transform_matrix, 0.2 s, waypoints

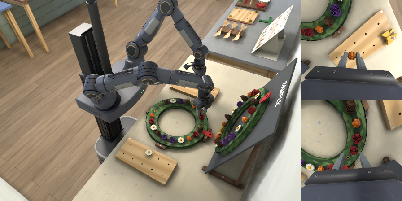R 583 79 86, 1 0 -100, 45 89 0, 47. L 463 279 118, 0 1 -100, -71 71 0, 26. Base. Camera 825 -769 1105, -39 56 -73, 85 53 -5
right matrix: -0.894 0.448 0.009 0.583 0.448 0.894 0.001 0.079 -0.007 0.005 -1.000 0.086; gripper: 0.047
left matrix: -0.705 -0.709 0.000 0.463 -0.709 0.705 0.005 0.279 -0.004 0.004 -1.000 0.118; gripper: 0.026
base: 0.000 0.000 0.000

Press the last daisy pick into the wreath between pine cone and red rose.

right matrix: -0.882 0.471 0.008 0.566 0.471 0.882 0.000 0.035 -0.007 0.003 -1.000 0.102; gripper: 0.050
left matrix: -0.705 -0.709 -0.002 0.442 -0.709 0.705 0.003 0.244 -0.001 0.004 -1.000 0.118; gripper: 0.015
